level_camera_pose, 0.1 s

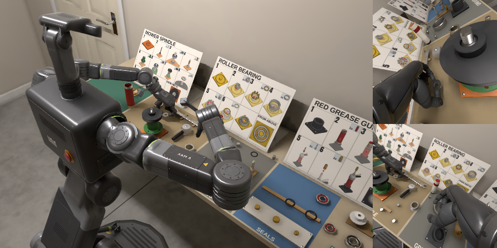R 55 851 948, -29 94 18, 53 0 85, 19, tips 15 23 124, 15 71 125, 6 43 74, -10 40 66, -22 39 60. L -100 1019 1251, 0 100 0, -94 0 35, 17, tips 17 -21 107, 18 -62 108, 6 -45 63, -10 -41 57, -22 -42 51. Base. Camera 1054, 0 65 76, 100 0 0
R514713487471594518553500585019t500500500i500500500m500500500r500500500l500500500 L475755563500600500406500535017t500500500i500500500m500500500r500500500l500500500 B500500500

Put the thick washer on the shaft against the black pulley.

L474744560500600500405500532003t499498499i501507497r500498499l500500499
